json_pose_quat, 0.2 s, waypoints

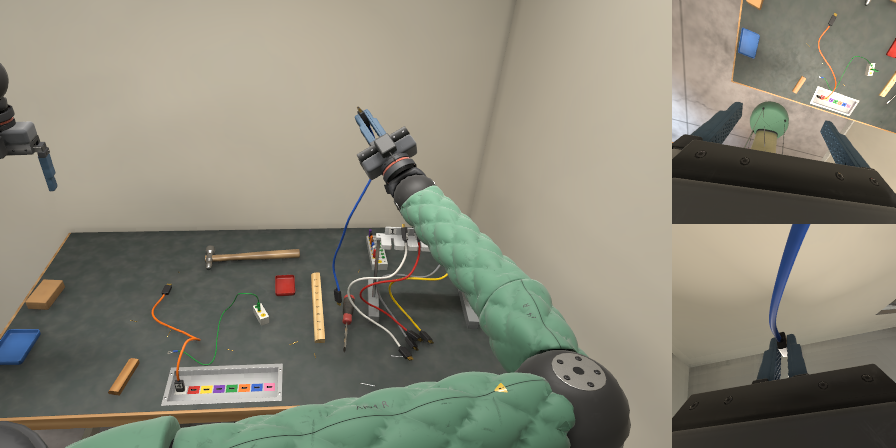R 789 -714 623, 82 35 46, -12 88 -46, 10. L 758 -31 525, 0 0 -100, 0 -100 0, 110. Camera -152 -491 1003, 82 -15 -56, -16 -99 3
{"right": {"position": [0.789, -0.714, 0.623], "rotation": [0.852, -0.238, 0.463, -0.058], "gripper": 0.010}, "left": {"position": [0.758, -0.031, 0.525], "rotation": [0.001, -1.000, 0.000, 0.001], "gripper": 0.110}}

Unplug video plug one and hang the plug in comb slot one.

{"right": {"position": [0.782, -0.765, 0.577], "rotation": [0.854, -0.132, 0.503, -0.009], "gripper": 0.000}, "left": {"rotation": [0.001, -1.000, 0.000, 0.002]}}
